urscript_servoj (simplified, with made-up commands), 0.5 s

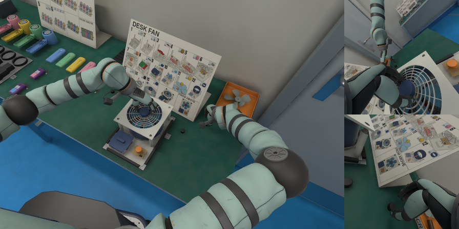R joints 91 74 -115 85 -92 18 -165, 587 -374 39, 0 0 -100, 97 25 0, 30, tips 12 18 104, 17 60 106, 3 60 105. L joints 76 13 -48 68 -128 82 129, 522 -119 116, 0 0 -100, -7 100 0, 32, tips 13 -15 104, 18 -60 105, 3 -59 105. Torso joints 225. Base. Camera 127 -276 738, 54 7 -84, 19 -98 4
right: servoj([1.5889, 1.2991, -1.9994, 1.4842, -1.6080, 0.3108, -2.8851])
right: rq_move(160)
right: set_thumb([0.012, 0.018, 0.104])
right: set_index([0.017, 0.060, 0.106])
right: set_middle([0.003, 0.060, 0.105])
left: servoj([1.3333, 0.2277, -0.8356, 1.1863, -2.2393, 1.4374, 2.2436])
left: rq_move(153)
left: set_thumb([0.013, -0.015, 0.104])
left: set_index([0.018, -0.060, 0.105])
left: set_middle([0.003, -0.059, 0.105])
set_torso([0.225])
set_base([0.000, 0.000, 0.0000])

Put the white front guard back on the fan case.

right: servoj([1.5893, 1.2993, -1.9998, 1.4847, -1.6091, 0.3106, -2.8839])
right: set_thumb([0.012, 0.017, 0.104])
right: set_index([0.018, 0.061, 0.106])
right: set_middle([0.003, 0.061, 0.105])
left: servoj([1.3196, 0.2225, -0.8380, 1.1748, -2.2351, 1.4253, 2.2301])
left: rq_move(201)
left: set_thumb([0.014, -0.029, 0.102])
left: set_index([0.018, -0.050, 0.103])
left: set_middle([0.004, -0.055, 0.104])
set_base([0.000, 0.000, -0.0001])
